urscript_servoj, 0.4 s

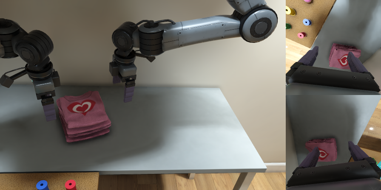R joints -17 45 -63 130 24 -79 -47, 157 -145 1012, 14 1 -99, -99 -7 -14, 94. L joints -10 33 -53 125 -66 -86 40, 139 105 1011, 14 1 -99, 99 8 14, 94. Torso joints 783. Base. Camera -500 76 1476, 74 -34 -57, -38 -92 6
servoj([-0.2895, 0.7777, -1.0943, 2.2651, 0.4193, -1.3754, -0.8213]) # right
rq_move(0) # right
servoj([-0.1826, 0.5725, -0.9233, 2.1854, -1.1470, -1.5095, 0.6916]) # left
rq_move(0) # left
set_torso([0.783])
set_base([0.000, 0.000, 0.0000])

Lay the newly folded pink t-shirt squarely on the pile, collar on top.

halt
